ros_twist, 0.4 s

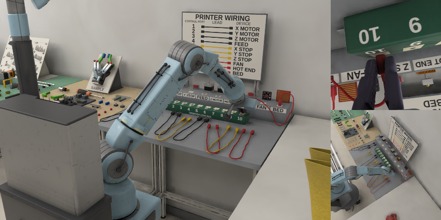R 718 -198 909, 70 1 -72, 1 100 1, 11. Base. Camera -644 -628 1419, 80 49 -34, 52 -86 -1

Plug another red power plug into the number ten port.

twist: {linear: {x: -0.001, y: -0.002, z: -0.012}, angular: {x: 0.00, y: 0.00, z: 0.00}}
gripper: {position: 0.006}
cmd_vel: {linear: {x: 0.000, y: 0.000}, angular: {z: 0.000}}
